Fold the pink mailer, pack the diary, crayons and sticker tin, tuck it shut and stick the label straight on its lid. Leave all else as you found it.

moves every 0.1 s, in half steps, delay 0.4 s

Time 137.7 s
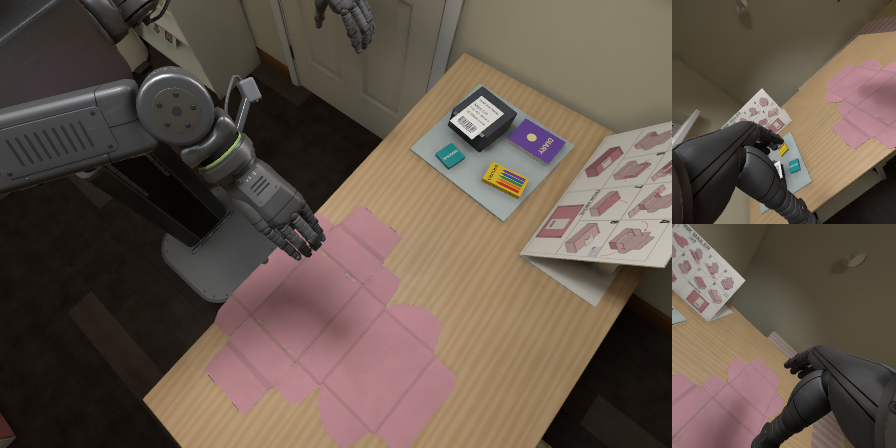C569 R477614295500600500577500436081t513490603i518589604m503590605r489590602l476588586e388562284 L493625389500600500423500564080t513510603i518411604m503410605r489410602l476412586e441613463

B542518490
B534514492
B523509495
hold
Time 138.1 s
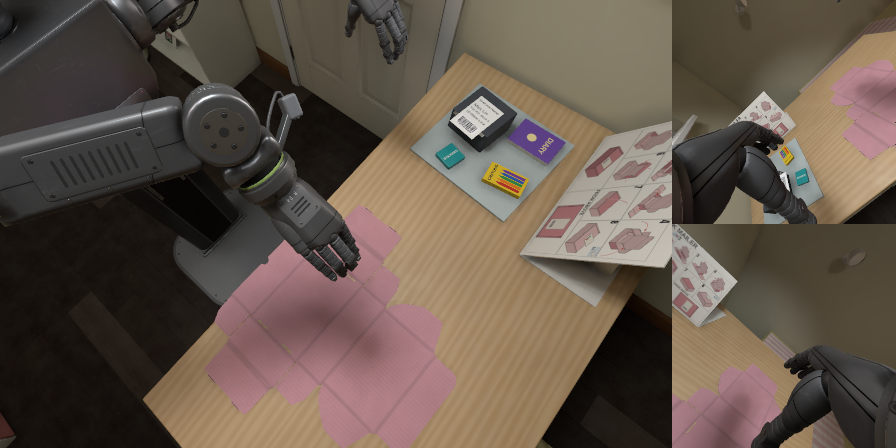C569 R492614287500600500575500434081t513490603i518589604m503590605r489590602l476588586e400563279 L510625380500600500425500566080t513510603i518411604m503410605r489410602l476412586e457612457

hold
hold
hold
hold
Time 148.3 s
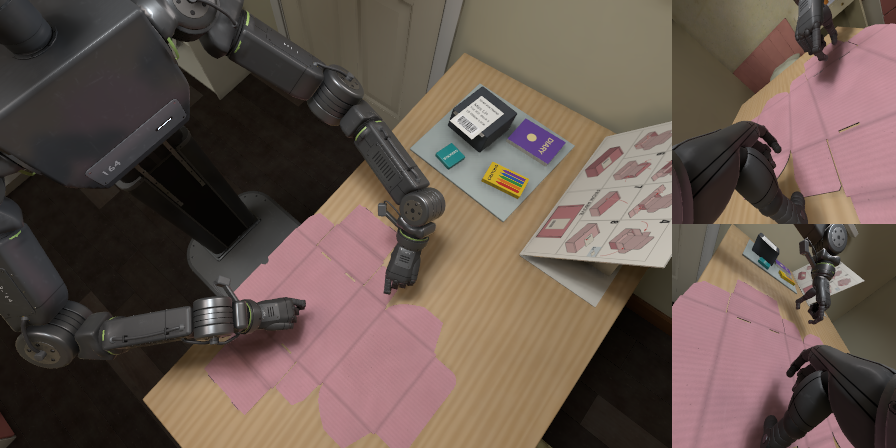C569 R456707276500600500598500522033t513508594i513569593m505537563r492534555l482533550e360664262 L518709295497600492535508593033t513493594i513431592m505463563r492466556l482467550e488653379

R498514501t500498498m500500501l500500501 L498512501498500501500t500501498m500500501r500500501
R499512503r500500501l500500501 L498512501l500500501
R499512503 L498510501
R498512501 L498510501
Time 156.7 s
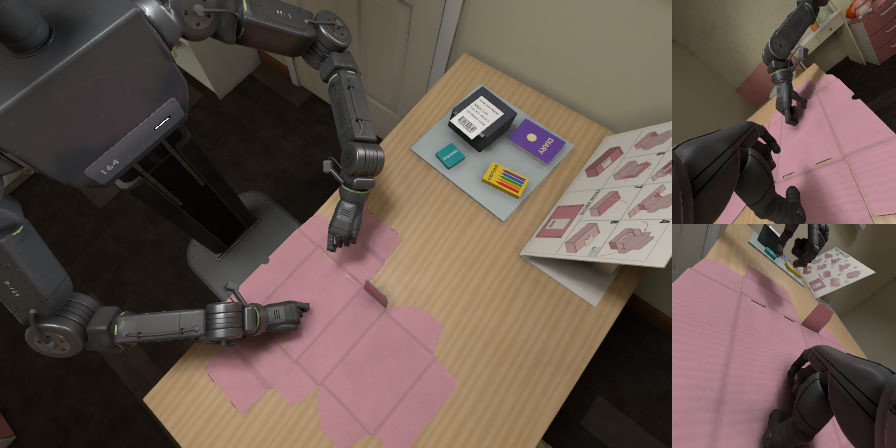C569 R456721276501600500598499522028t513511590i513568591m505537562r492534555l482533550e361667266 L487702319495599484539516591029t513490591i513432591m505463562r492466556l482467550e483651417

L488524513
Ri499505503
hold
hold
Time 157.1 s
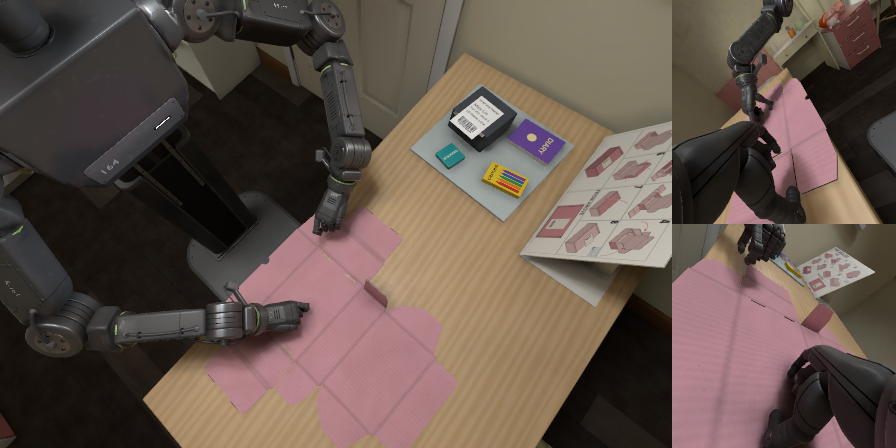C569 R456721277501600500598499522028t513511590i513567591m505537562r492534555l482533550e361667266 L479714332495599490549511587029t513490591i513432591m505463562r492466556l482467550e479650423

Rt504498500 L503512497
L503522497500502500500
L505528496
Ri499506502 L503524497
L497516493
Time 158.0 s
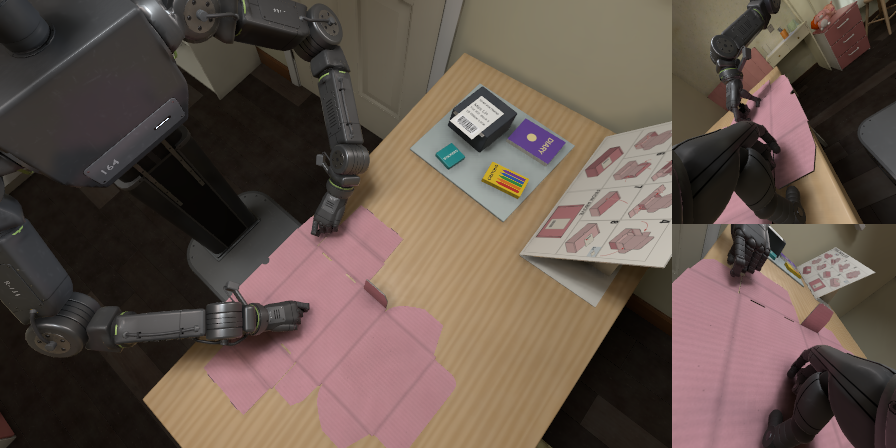C569 R456721277501600500598499522028t513511590i513567591m505537562r492534555l482533550e361667266 L478721333495600492552509585029t513490591i513432591m505463562r492466556l482467550e478653421

L493500494496500501500
L496494495487500510500t500498499
L497486497474500517500
L497476499466500522500
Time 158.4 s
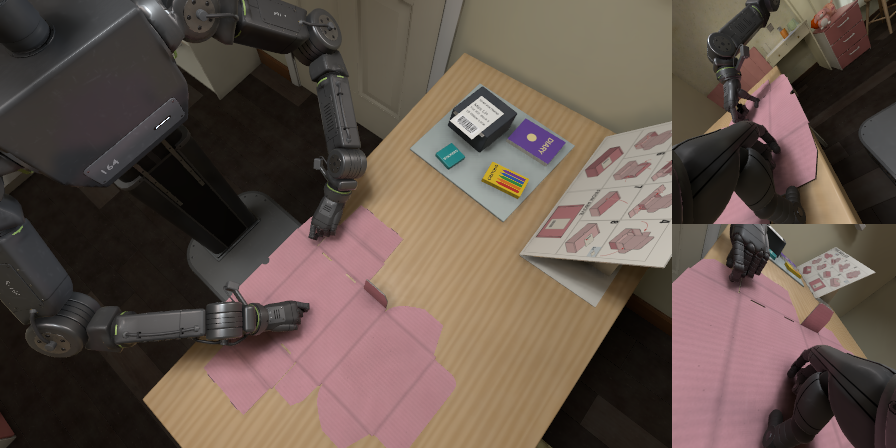C569 R456721277501600500598499522028t513511590i513567591m505537562r492534555l482533550e361667266 L476721331495600492552509585029t513490591i513432591m505463562r492466556l482467550e477655420

L499468498462500524500t501496498
Rt504499501 L496462495460500524500
L493456492462500524500t502495498
L485450484465498520500e476512510
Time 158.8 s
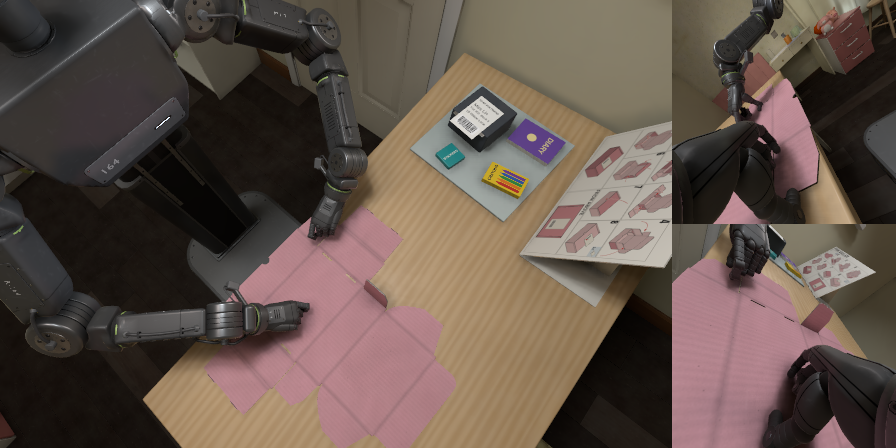C569 R456721277500600500598500522029t513511590i513567591m505537562r492534555l482533550e361667266 L475720331491599486551517584031t512491591i513432591m505463562r492466556l482467550e477655421

Rt504499500i499507502 L478450476471498518500e481510505
Rt503499500 L468454463481492512500t501496498
L459462451493486505500t501497499
Ri499506503 L450476438509478496500
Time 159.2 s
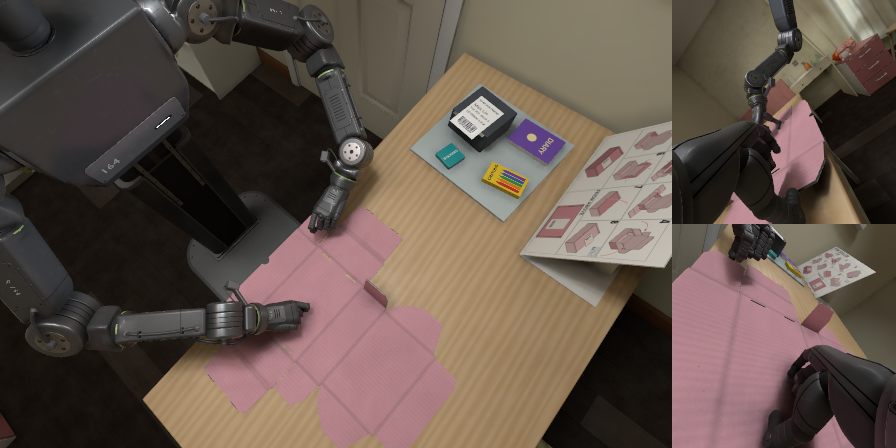C569 R456721277500600500598500522029t512511591i513568591m505537562r492534555l482533550e361667266 L475715331479592467548539578031t512491591i513432591m505463562r492466556l482467550e472656425

L445490431522472491500t501502500
Rt504499501 L446508429524470490500t500505501
L449514432519470493500t500504501
L455530440519470493500t500504501
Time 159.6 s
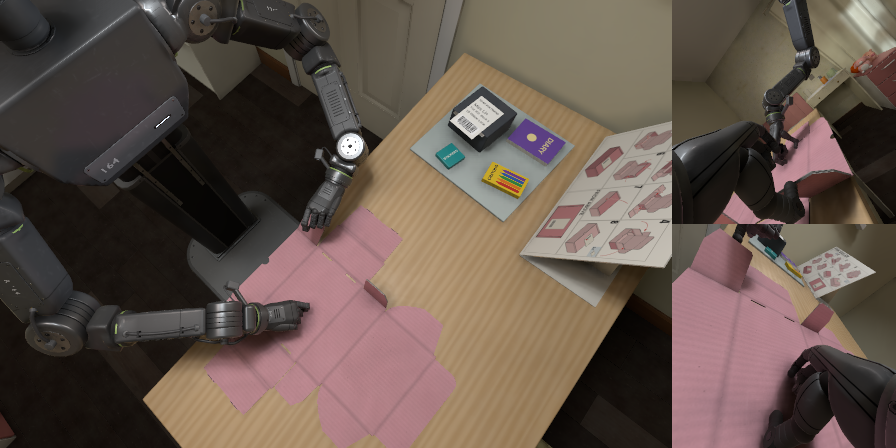C569 R456721277500600500598500522029t512511591i513569591m505537562r492534555l482533550e361666266 L471704326474584453541554573024t513484589i513432591m505463562r492466556l482467550e470656426

L463544450520470492500t500504501
Ri499505502 L477552464515470494500
Rt503499500 L488554475507472497500
L494544485504482499500t499501500
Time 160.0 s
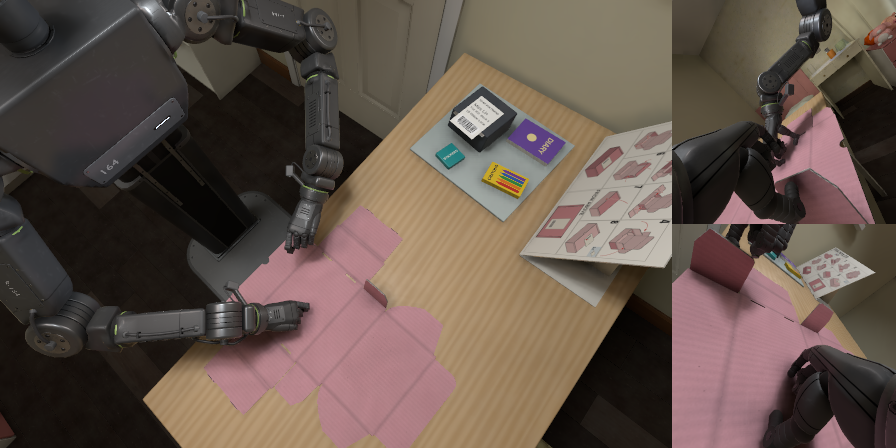C569 R456721277501600500598499522029t512511591i513569591m505537562r492534555l482533550e361667266 L462705314486591462531541586026t514487590i513432591m505463562r492466556l482467550e475656421

Rt502499501 L498528494t499500500
Rt503499501i499504503 L505492507500506500500
L514458520500518500500
L526438533500528500500t500499499e579444527
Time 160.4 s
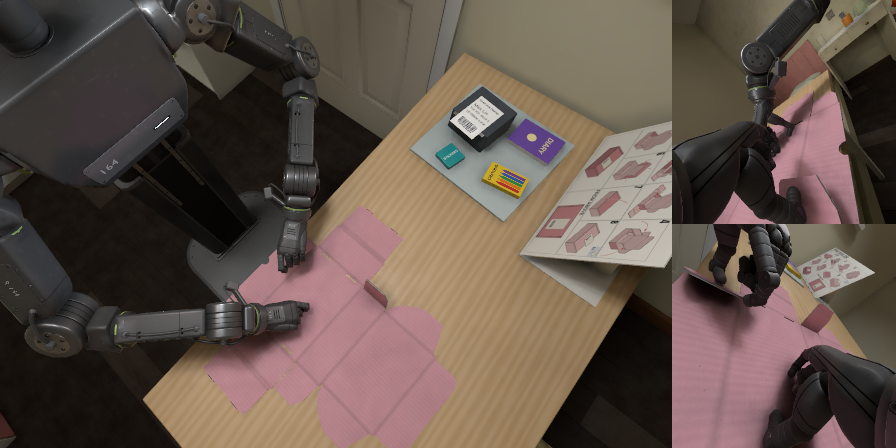C569 R456721277501600500598499522029t512511591i513569591m505537562r492534555l482533550e361667266 L457713307494595469516532593030t514490591i513432591m505463562r492466556l482467550e463667415

Rt502499501i499503503 L532434539500532500500e586432526
Ri499503502 L527430530502526499500t500499500e572438519
Rt501499501 L523428519506520498500
L528442517507514497500
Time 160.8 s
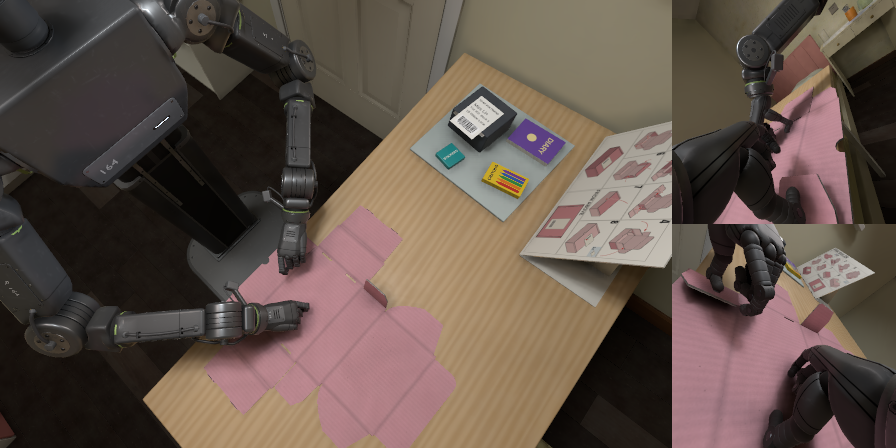C569 R456721277501600500598499522029t512511591i513569591m505537562r492534555l482533550e361667266 L457713307494595469517531593030t513490591i513432591m505463562r492466556l482467550e463667415

L548464524507512497500
L575488537509514496500
Rt500500501 L598504547509514496500
L609514552511514496500
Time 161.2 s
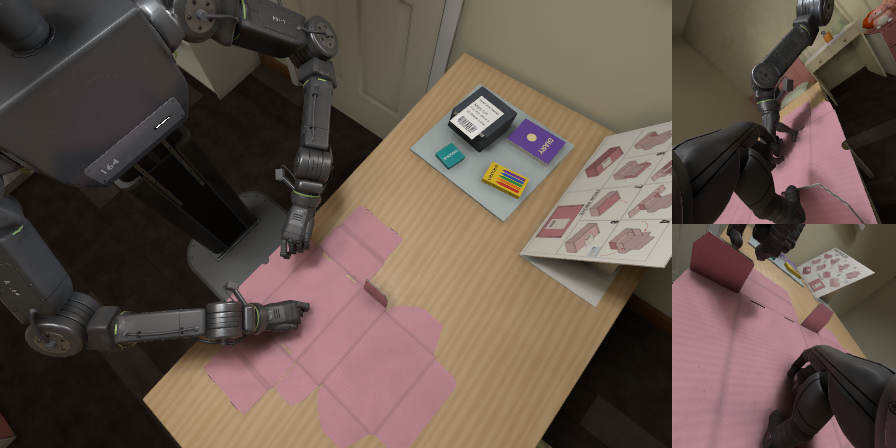C569 R456721277501600500598499522029t512511591i513568592m505537562r492534555l482533550e361667266 L462701313491595472532530590029t513489591i513432591m505463562r492466556l482467550e476656419

Ri499503502 L613520552511514496500
L613530546511516496500
L612542538511516496500
Rt499500501i499502502 L606558525510516494500
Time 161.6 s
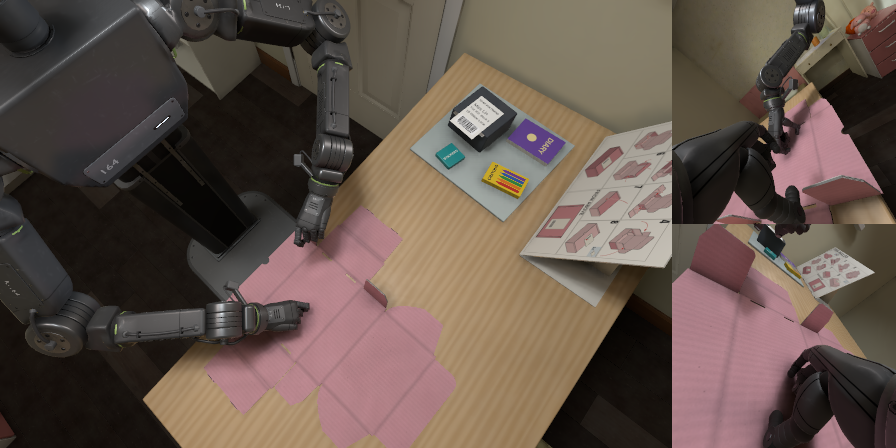C569 R456721277501600500598499522029t512511591i513568592m505537562r492534555l482533550e361667266 L473697319491597478540524588029t513489591i513432591m505463562r492466556l482467550e483647421

L599572512510514494500
L586574505510514494500
L571566500510512494500
L545544499
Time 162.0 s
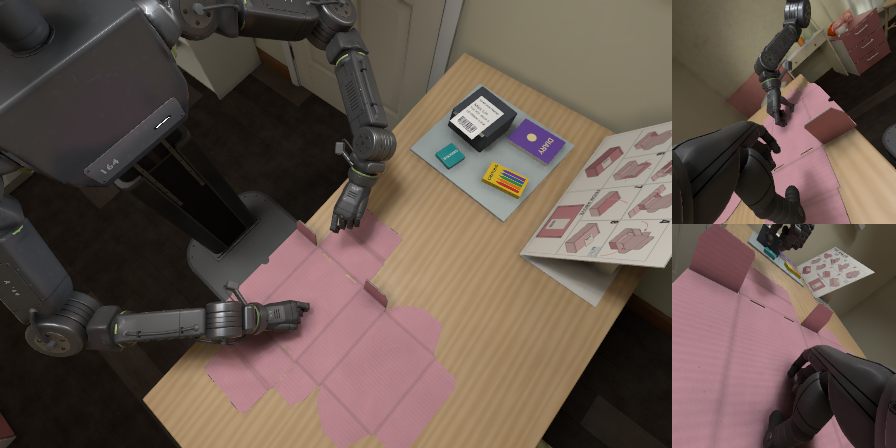C569 R456721277501600500598499521029t512511591i513568592m505537562r492534555l482533550e361667266 L493702328492598485549517586029t513489591i513432591m505463562r492466556l482467550e486644420

L521522498
Rt499501500i500502501
Rt498501500
hold
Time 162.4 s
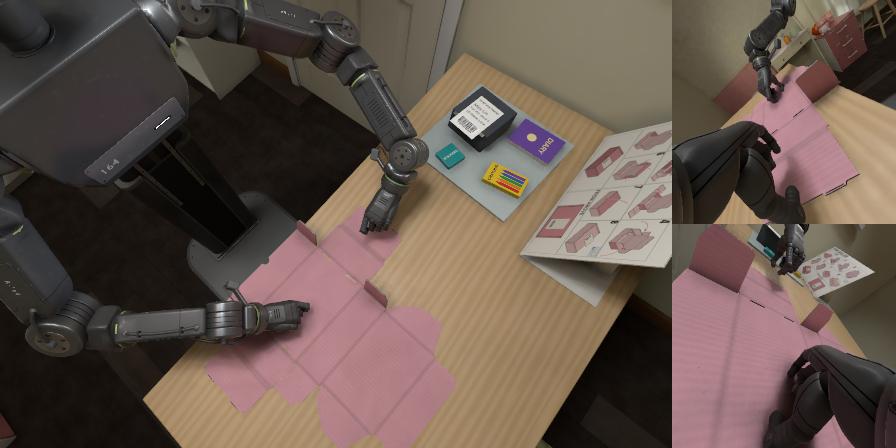C569 R456721277501600500598499521029t512511591i513568592m505537562r492534555l482533550e361667266 L509714330493599490557512582029t513489591i513432591m505463562r492466556l482467550e488649408

hold
hold
hold
Ri500501502 L499502498
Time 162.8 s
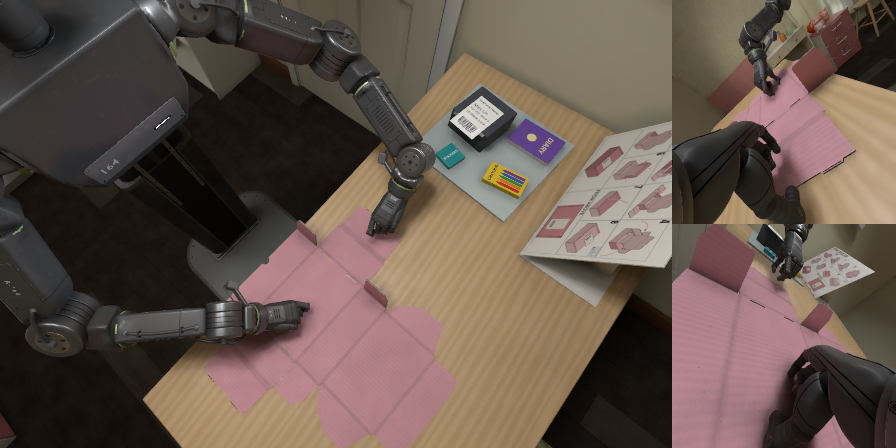C569 R456721277501600500598499521029t512511591i513568591m505537562r492534555l482533550e361667266 L512717330495600492558509581029t513489591i513432591m505463562r492466556l482467550e488650405

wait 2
Ri500500502 L500514500
L500524500
L499528498
L499524498
L495516493
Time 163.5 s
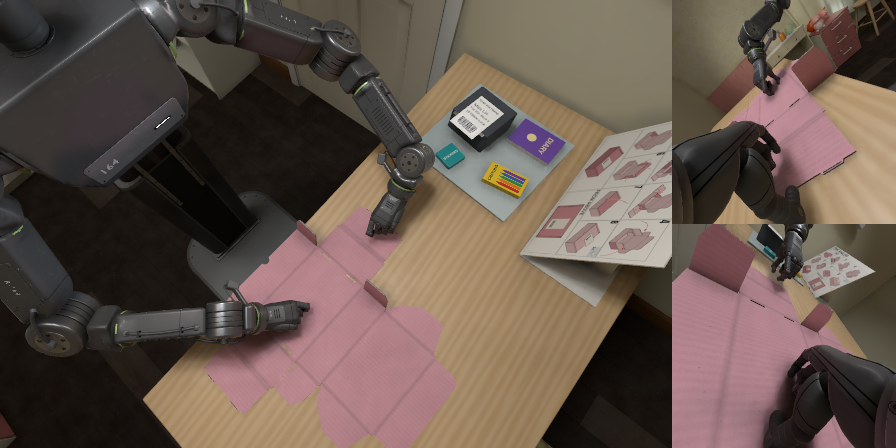C569 R456721277500600500598500521029t512511591i513568591m505537562r492534555l482533550e361667266 L512717330495600492558509581029t513489591i513432591m505463562r492466556l482467550e488650405

L489508489
Ri500500502 L485504484
L485504484
Rt498501501 L491504488
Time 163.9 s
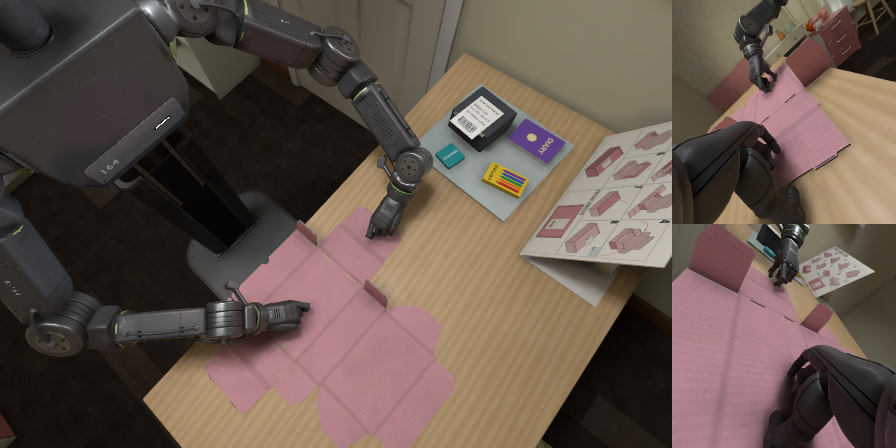C569 R456721277500600500598499521029t512511591i513568591m505537562r492534555l482533550e361667266 L512721330495600492558509581029t513489591i513432591m505463562r492466556l482467550e487652404

L493502494497500503500
Ri500500502 L496496495487500511500
L497486497475500518500t501498499
Rt499502501 L497476497466500524500
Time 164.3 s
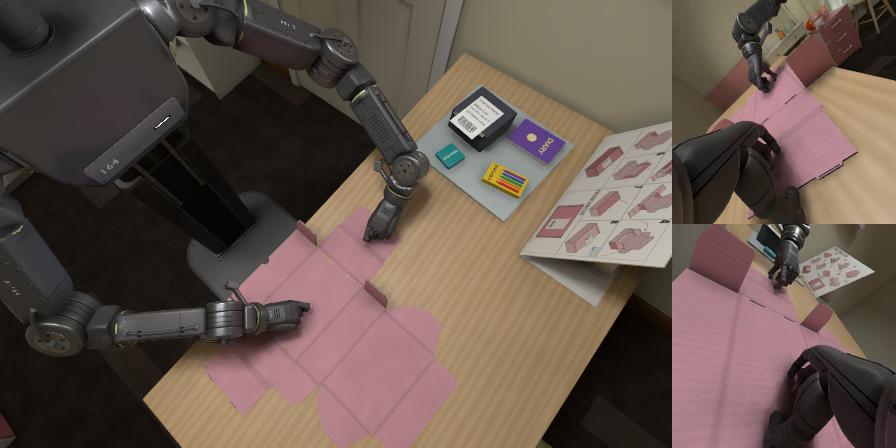C569 R456721277501600500598499521029t512511591i513568591m505537562r492534555l482533550e361667266 L510721328495600493558509581029t512490591i513432591m505463562r492466556l482467550e487653403

L499466496463500525500t502497499
L496458495463500525500
Rt500500501i500500501 L493452492465500525500t502496498
Rt501502501i500497500m500500499 L483448485468500523500t501495498e498502505
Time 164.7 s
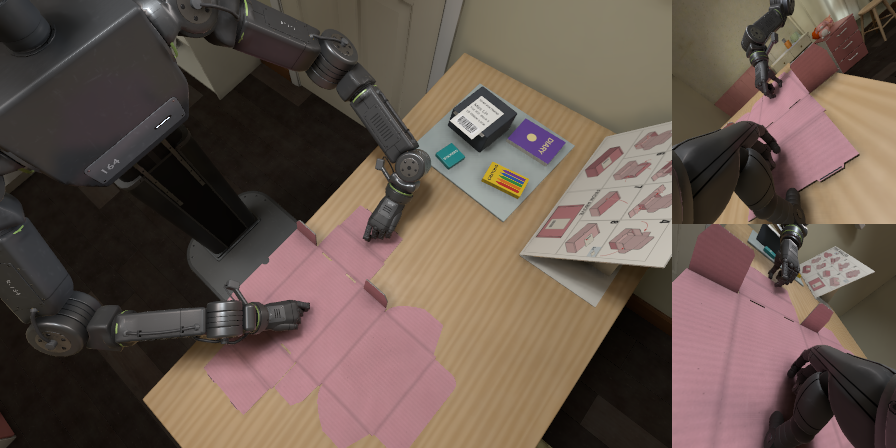C569 R457721277500600500598500521029t511510591i513567591m505537562r492534555l482533550e361667266 L510720328489598484557520580031t512491591i513432591m505463562r492466556l482467550e486654403

Rt502505500i501494499m500500497r500500498l501500498 L475446475472500522500e501496508
Rt502506500i501493498 L464448463e503494512
Rt503508499m500500497r500500497 L452456450494502507500t501497499
Rt503506499i500499500m500500497l500500498 L445472442507502497500
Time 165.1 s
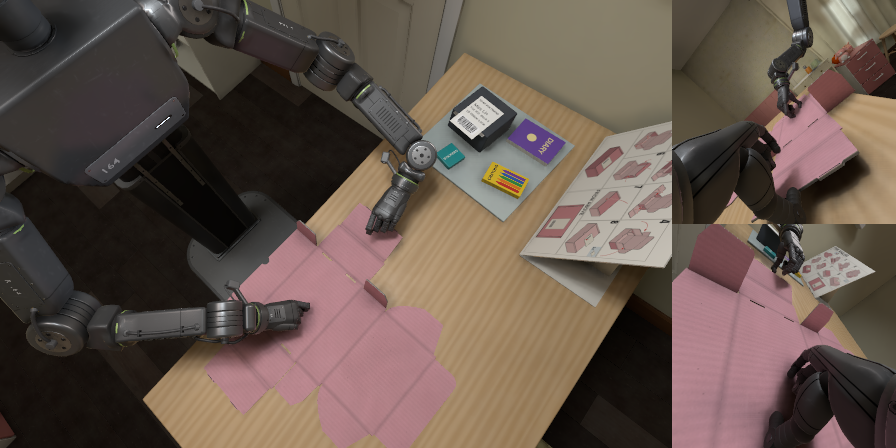C569 R457721277500600500598500521029t511510591i513567591m505537562r492534555l482533550e361667266 L509712328475589463552545573030t513491591i513432591m505463562r492466556l482467550e484656403

Rt502499500i499507501m500500503r500500502l500500502 L450482444515500490500
Ri499507502r500500502l500500502 L468480463518502486500t501502500
R503512501t502496501i499507502 L490472487518504486500t502503501
R499494498501496497500i499506502r500500501l500500501 L500462500519506484500t501503501
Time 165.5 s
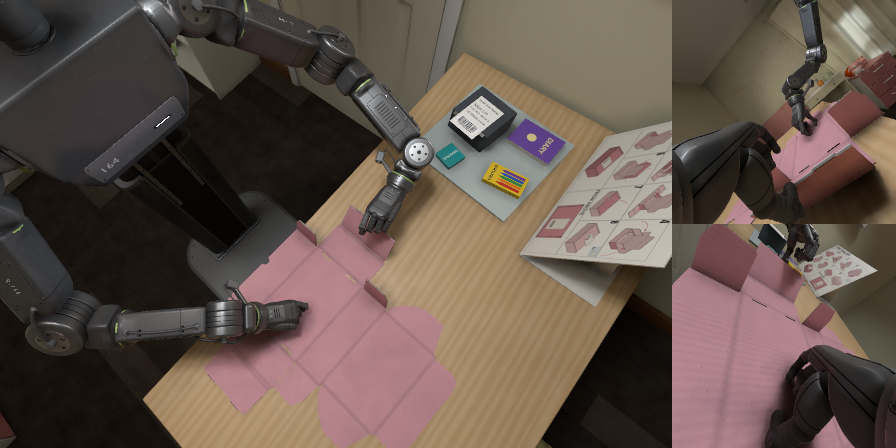C569 R456721277499600500598501521024t511512590i514561590m505537559r492534553l483533548e361667266 L505703323469584455549554569025t513486589i513432591m505463562r492466556l482467550e485654406

R499474492500494496500t503497501 L498456501523508482500t500503501
R500462468502492495500i499505502 L488454492526508479500t499502500
R501460442502490495500t500499500i500501500 L474456482528510478500t499501500
R500472414502488495500t499501500i500498500 L461460472530510478500
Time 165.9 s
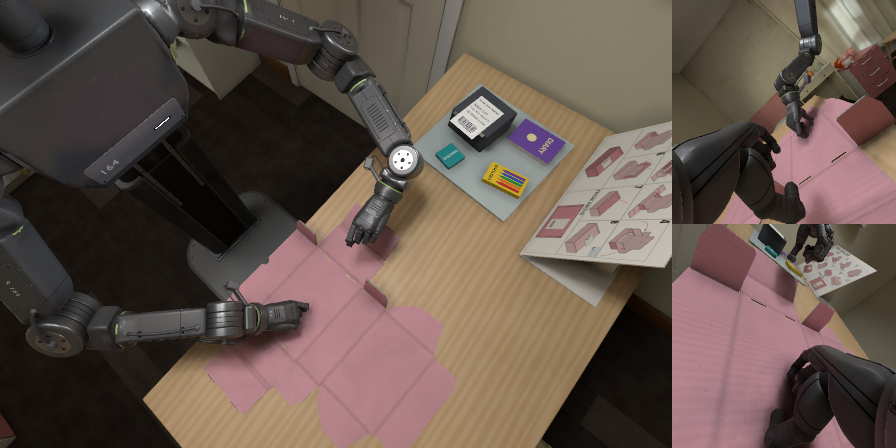C569 R456721277500600500598500522026t512512590i514565590m505537562r492534554l482533549e361667266 L499699316475590465553543573026t514486590i513432591m505463562r492466556l482467550e487652407

R502482396502486495500i500498499 L459464467528508478500
R504486385502486493500 L471476475519506484500
R505486382502486493500
R505486382502486493500 L495496498
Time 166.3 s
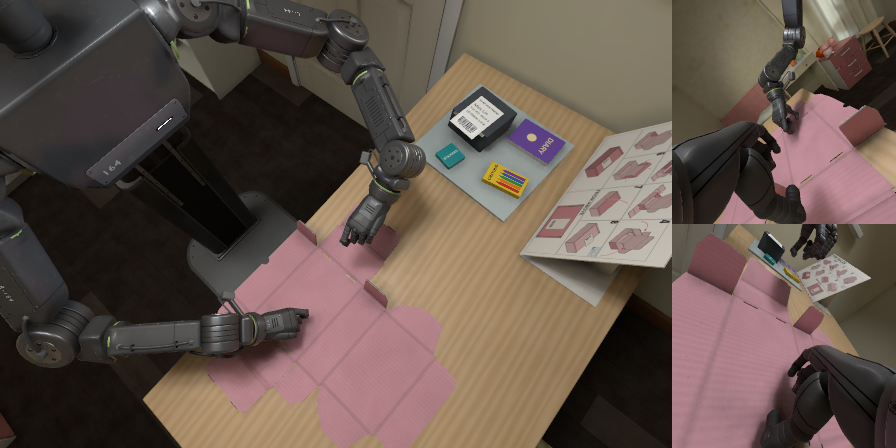C569 R457716270502600501596498527031t514510591i513570592m505537562r492534555l482533550e360664262 L497691315487598483562521575028t513489590i513432591m505463562r492466556l482467550e492645407

R504488389502486495500
R504496406500490496500
R502504428500492496500
R500518457
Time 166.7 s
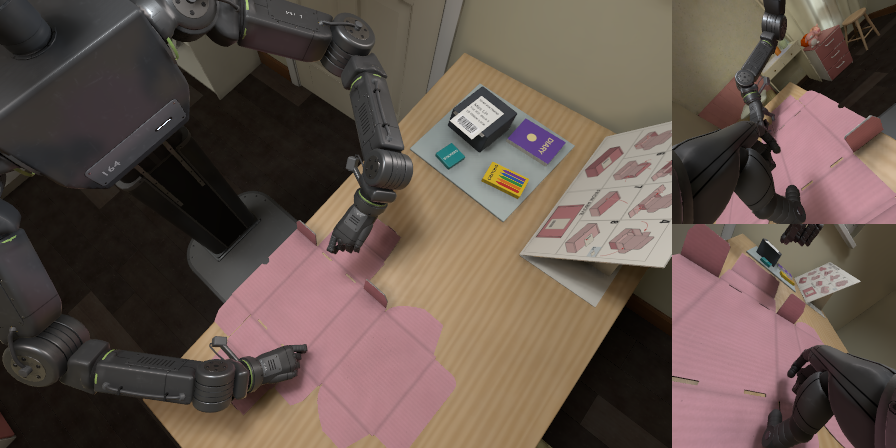C569 R458714249505600503593494535029t513511591i513568591m505537562r492534555l482533550e363657255 L493687311495600495566507575028t513489590i513432591m505463562r492466556l482467550e495643401

R499526481
R499522496
hold
hold
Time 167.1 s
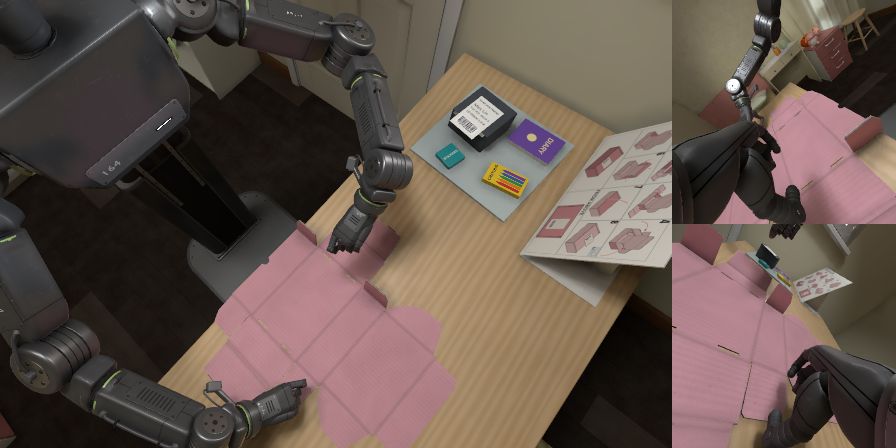C569 R459713233508600505591491541029t513511591i513568591m505537562r492534555l482533550e371654252 L493687311495600495566507575028t513489590i513432591m505463562r492466556l482467550e495642401

hold
hold
hold
hold
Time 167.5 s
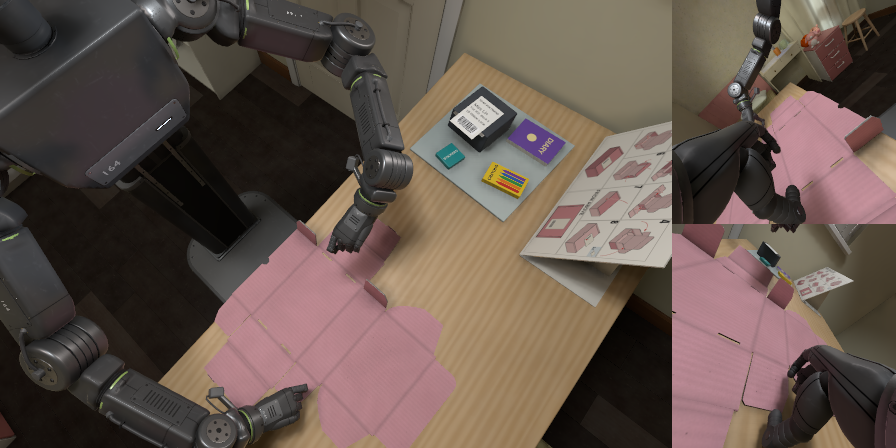C569 R459717232508600504590491542029t513511591i513568591m505537562r492534555l482533550e374654253 L493687311495600494566507575028t513489590i513432591m505463562r492466556l482467550e495642401

L497498503
hold
L497498503
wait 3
Lt509496503i500492504m500500505r500500501
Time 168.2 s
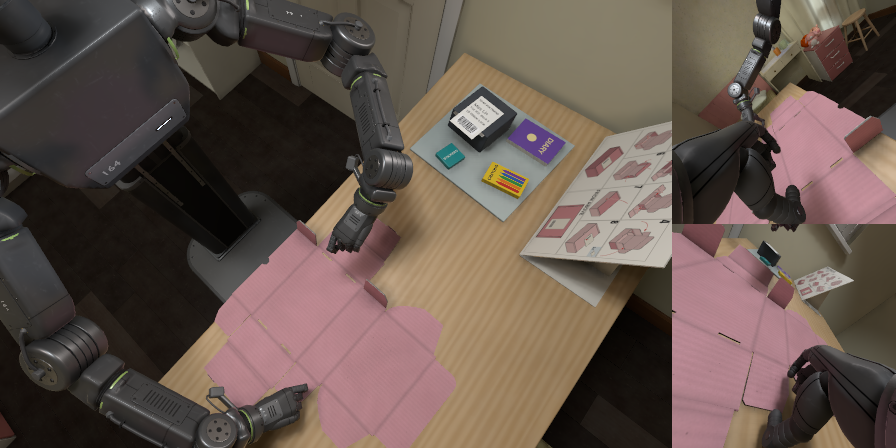C569 R459717232508600504590491542029t513511591i513568591m505537562r492534555l482533550e374654253 L493687311495600494566507575028t513489590i513432591m505463562r492466556l482467550e495642401

Lt529481504i502473504m499492526r500500515l500501505
L498498501t542463496i510458498m498456543r496477541l497493526
Lt537449484i512458487m499413521r491435539l486463537
Lt518453478i510471483m501416497r489412508l477434517
Lt504470483i508488489m502446478r493430484l476438496
Lt497485491i505495493m501481483r497469482l488461481
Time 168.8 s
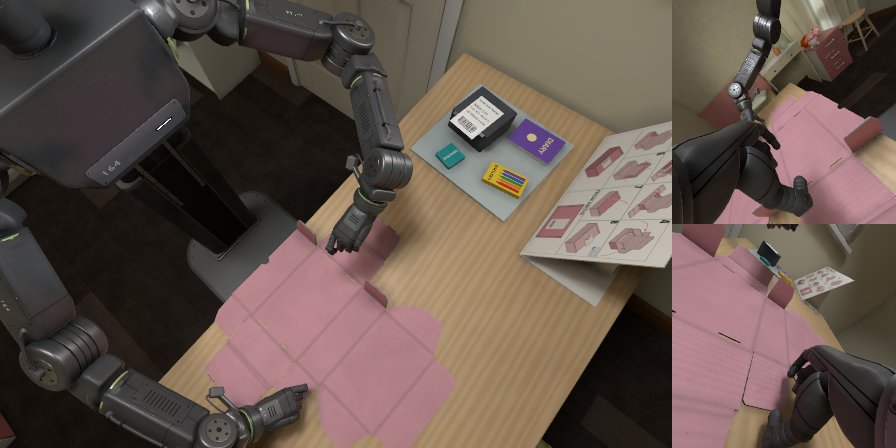C569 R459717232508600504590491542029t513511591i513568591m505537562r492534555l482533550e374654253 L493687311495600494566507575029t523485594i513423595m505464570r492467559l482467551e495642401

Lt497494497m500493492r499490490l498487489
Lt497498500i501498498l501495495
Lt499499500
L496500500i499505506m500504506r501502502l501500500e503496497
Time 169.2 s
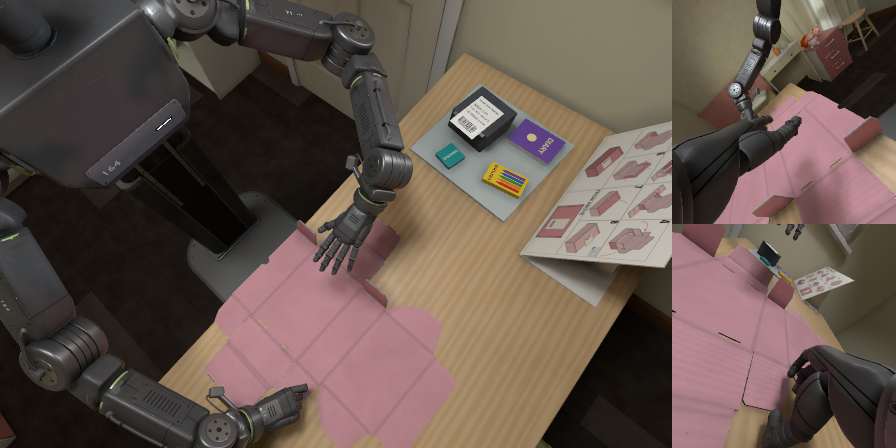C569 R459717232508600504590491542029t513511591i513568591m505537562r492534555l482533550e374654254 L493687311495600494566507575041t560430575i527379581m505373587r481381585l459404577e495642401

L491506493i499510511m500510511r501507508l501504505
L483514485m500511512r501509510l502507507
L477520481502500499500m500507507r501511510
L476520477i499505504m500505503r501504504l501506505
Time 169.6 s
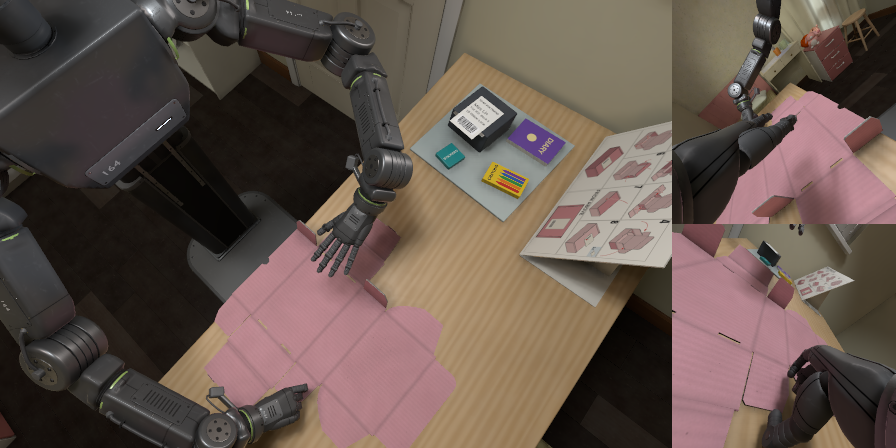C569 R459717232508600504590491542029t513511591i513568591m505537562r492534555l482533550e374654254 L493687311495600494566507575041t557427573i529377578m505368582r480376579l459397570e495642401

L476520477501500497500i499504504m500497497r501504503
L474520478m500497496r500502502
L474520478m500496496
L474520478i500505503m500500499r500505503l501503502
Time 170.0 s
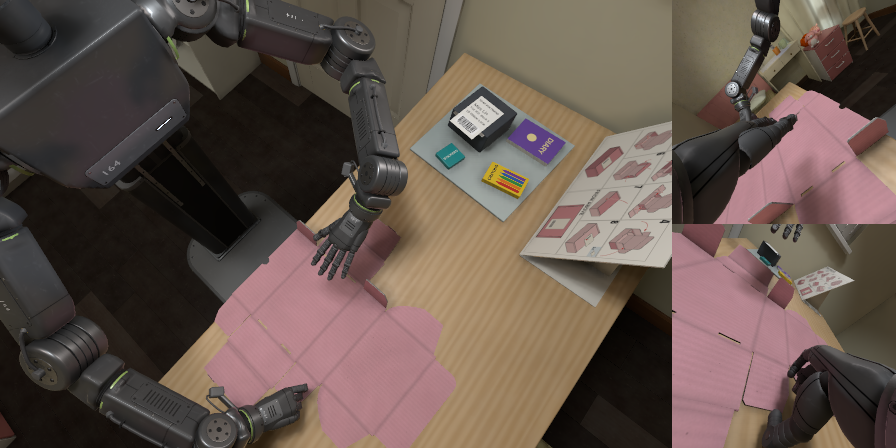C569 R459717232508600504590491542029t513511591i513568591m505537562r492534555l482533550e374654254 L490690309495600495566507575030t558427573i528386588m505382597r482387590l461404578e495643399

L476522477502500499500i498514507m500505502r502515508l503511506
L477524479i498514507m500505502r502510506l502506503
L479524478501500497500i499508504m500509504r501510505l502507504
L477524481i500504502m500508504r501505502l501505502
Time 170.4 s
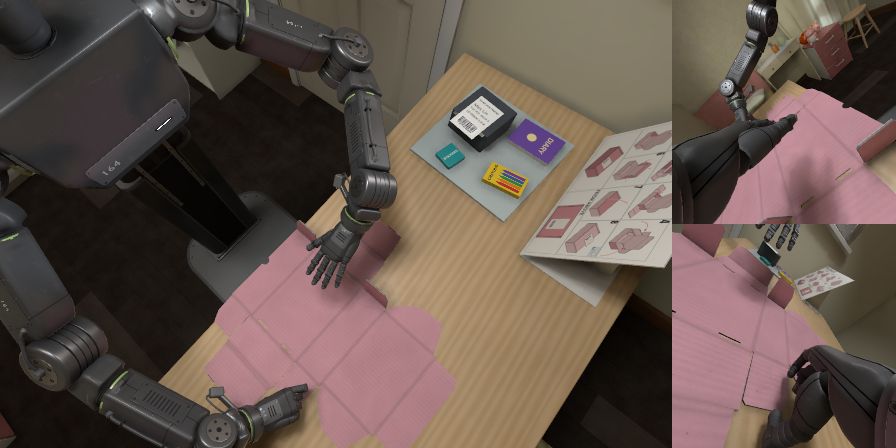C569 R459717232508600504590491542029t513511591i513568591m505537562r492534555l482533550e374654254 L486693305496600496566506575028t558427573i527390592m505382597r482389592l461407580e494646395

L480526482i500502501m500510505
L483530485t499499499m500502501l500501501
L487530488m500504502l500501501
L488530492i499504501m500505502r500506502l502505502
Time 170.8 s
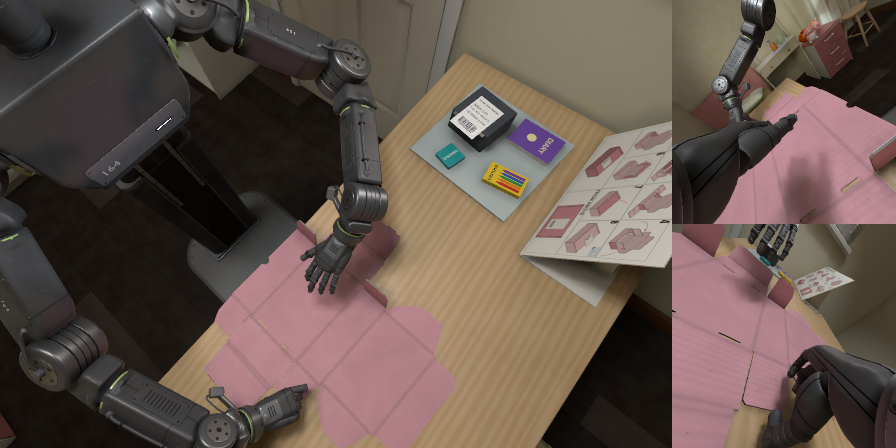C569 R459717232508600504590491542029t513511591i513568591m505537562r492534555l482533550e374654254 L482698300497600497566505575017t558427573i525404599m505390601r484402600l464416585e492649391

L492530497t501501500i499509502m500510503r501511503l502507502
L496532500i499509502m500510503r501511503l502507502
L498534501i499510502m500510502r501511502l502507501
L498536501i498510502m500511502r501511501l502508501
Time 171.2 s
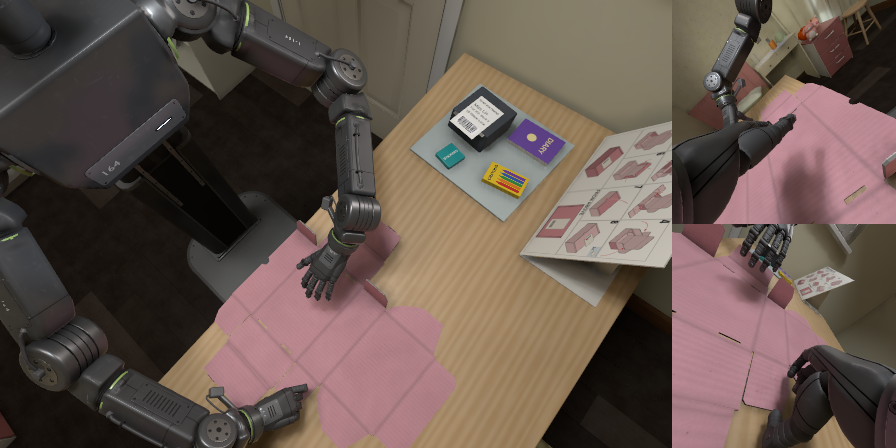C569 R459717232508600504590491542029t513511591i513568591m505537562r492534555l482533550e374654253 L479704297497600497566504575012t557426572i525405600m505397605r485405600l464419587e490651388

L498536501i498510501m500511502r501510501l502507501
L498536501i498510501m500511501r501511500l502508500
R498506501 L499536503i499509500m500511500r501511500l502508500
R498514501 L499538503i499510499m500510500r501510499l502508500
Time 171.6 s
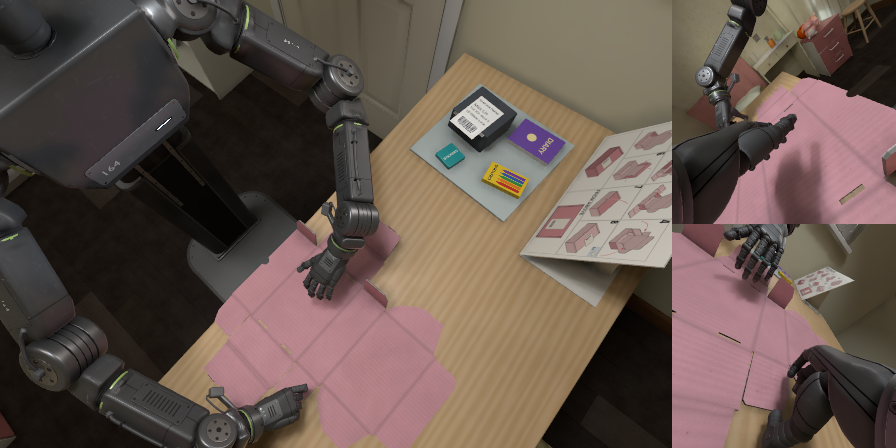C569 R459717232508600504590491542029t513511591i513568591m505537562r492534555l482533550e374654253 L479710297497600497566504575001t558427572i524417602m505409608r486418604l467428589e488654386

R499518503 L496532500i499509499m500511499r502510499l502508499
R499518503 L490528497i499509498m500511499r502509498l502508499
R499516503 L488534498504500499500i499509498m500512499r501509498l502507498
R501516502 L489538500i499509498m500514499r501509497l503507498
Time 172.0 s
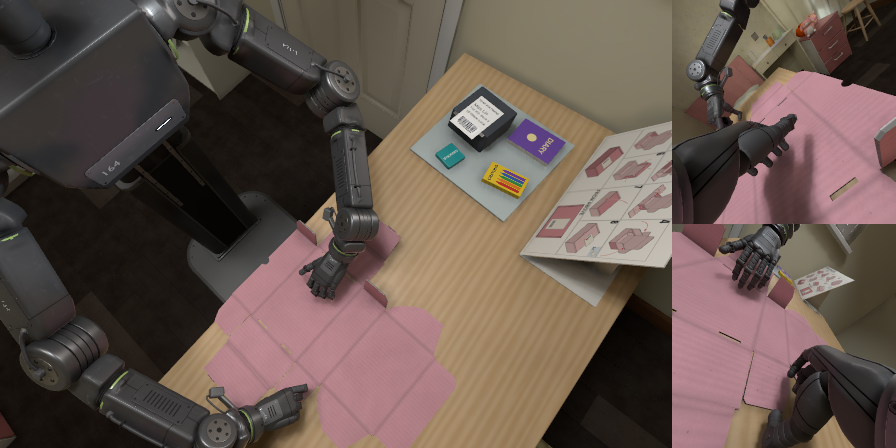C569 R459717232508600504590491542029t513511591i513568591m505537562r492534555l482533550e374654254 L479716297497600497566505575000t558427573i522428603m504421609r487430604l469437590e486656385

R506510504 L493538503i499509497m500515499r501509497l502507498
R513504510 L497536508507500497500i499508497m500515499r501507497l502507497
R517502517t499500500 Lt499499500i500501500m500509502r500501500l500501500
R518502519 Lt498498500i500502499m501512501r500502499l500501499
